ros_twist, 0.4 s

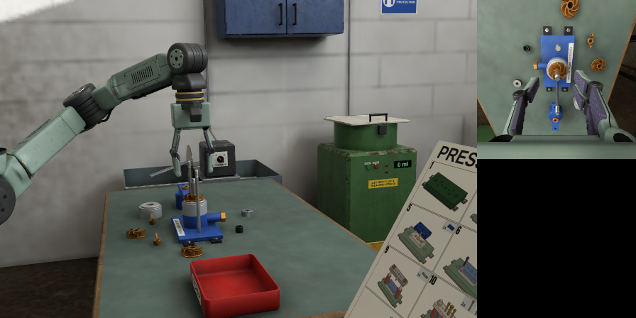R 696 -17 154, 1 1 -100, -100 -4 -1, 62. Base. Camera 582 -1113 370, 19 96 -18, 98 -20 -3

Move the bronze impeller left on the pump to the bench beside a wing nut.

twist: {linear: {x: -0.002, y: 0.002, z: -0.126}, angular: {x: 0.00, y: 0.00, z: 0.00}}
gripper: {position: 0.062}
cmd_vel: {linear: {x: 0.000, y: 0.000}, angular: {z: 0.000}}
